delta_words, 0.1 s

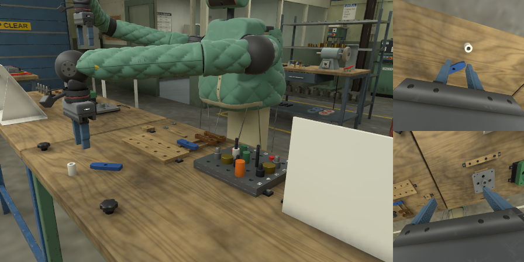R -489 20 1320, 0 100 0, -64 0 77, 110. L -321 283 761, 0 100 0, -69 0 73, 36. Base. Camera 382, 0 31 95, 100 -1 0

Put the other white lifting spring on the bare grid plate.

R away 1 L left 35 down 28 near 4 tipaway 0 B500500500
